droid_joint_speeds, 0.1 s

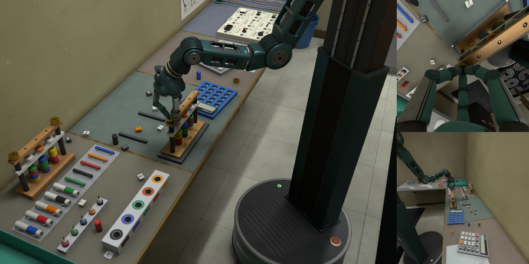R joints 17 17 88 -11 -66 -163, 519 -154 191, 0 0 -100, -84 54 0, 9, tips 0 -12 152, 11 6 152, -11 7 152. Torso joints 829. Base. Camera 997 833 1008, -39 -67 -63, -86 51 0

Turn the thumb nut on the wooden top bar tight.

[-0.25, 0.25, -0.39, -1.18, -0.61, 2.04, 0.94, 0.000, 0.000, 0.000, 0.000, 0.000, 0.000, 0.000, 0.000, 0.000, 0.000, 0.000, 0.000, 0.00]
